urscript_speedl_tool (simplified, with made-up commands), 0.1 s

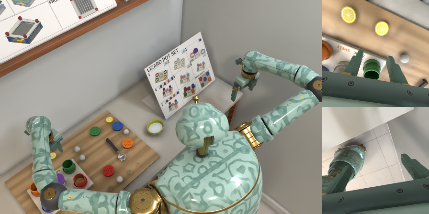R 392 1014 937, 0 100 -1, 81 0 58, 110. L -468 1113 658, 3 100 -2, 59 0 81, 52. Base. Camera 1199, 0 77 64, 100 0 0

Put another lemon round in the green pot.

right: speedl(in_tool([0.000, 0.000, 0.000, 0.00, 0.00, 0.00]), a=5)
right: rq_move(0)
left: speedl(in_tool([0.136, 0.012, 0.072, -0.02, 0.05, 0.04]), a=5)
left: rq_move(134)
set_base([0.000, 0.000, 0.00])
